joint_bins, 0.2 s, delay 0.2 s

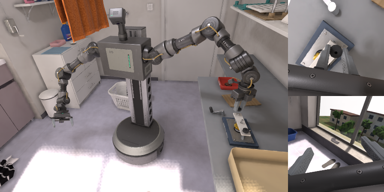R joints 35 56 -87 80 30 35 -142, 538 -302 707, 60 80 -7, 74 -52 41, 110. L joints -3 123 -50 80 -41 41 122, 232 796 922, 0 0 -100, -62 79 0, 26. Torso joints 632. Base. Camera 1077 644 1514, -74 -37 -56, -41 91 -7

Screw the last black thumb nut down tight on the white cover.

128 128 128 128 128 128 128 255 126 126 132 125 124 128 142 0 128 128 128 128
